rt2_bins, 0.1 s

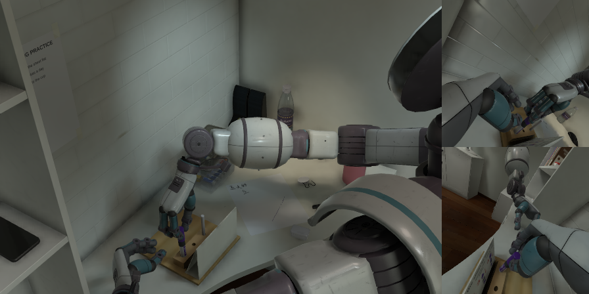R 643 144 143, -4 1 -100, -16 99 1, 10, tips 22 44 153, 34 74 154, 9 75 154. L 615 249 153, 16 -94 -31, -99 -17 -2, 15, tips 21 -40 153, 33 -75 155, 9 -76 155. Base. Camera -236 706 1177, 63 -51 -59, -65 -76 -3

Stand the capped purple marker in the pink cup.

0 128 128 131 128 128 128 255 128 128 128 128 128 128 128 128 128 128 128 128 128 128 128 222 128 128 128 128 128 128 128 128 128 128 128 128
